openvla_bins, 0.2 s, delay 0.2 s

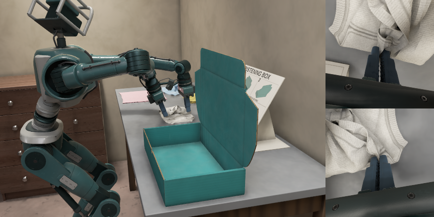R 11 24 1492, 37 86 34, 21 28 -94, 3. L 123 2 1548, 14 94 32, -22 -28 93, 5. Base. Camera 497, -4 -96 -29

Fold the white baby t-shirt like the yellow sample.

128 128 128 128 128 128 12 128 128 128 128 128 128 0 128 128 128
